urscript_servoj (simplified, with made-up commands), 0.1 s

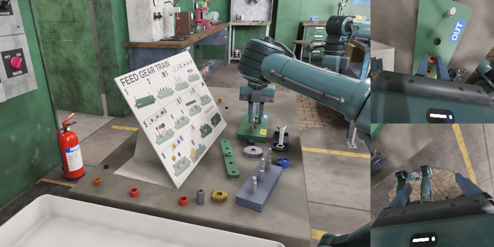R joints 122 73 -99 137 -67 98 -115, 288 -260 989, 0 0 -100, 0 -100 0, 110. L joints 102 -6 -106 67 -72 79 1, 470 -94 894, 0 0 -100, -94 -35 0, 20. Torso joints 315. Base. Camera 93 777 1274, 57 -72 -39, -79 -61 -2
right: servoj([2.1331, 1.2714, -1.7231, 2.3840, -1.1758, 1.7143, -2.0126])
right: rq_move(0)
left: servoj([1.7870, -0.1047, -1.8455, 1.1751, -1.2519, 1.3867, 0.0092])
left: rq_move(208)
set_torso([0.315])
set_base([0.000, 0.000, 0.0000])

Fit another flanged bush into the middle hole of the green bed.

right: servoj([2.1324, 1.2712, -1.7237, 2.3839, -1.1767, 1.7138, -2.0129])
left: rq_move(185)
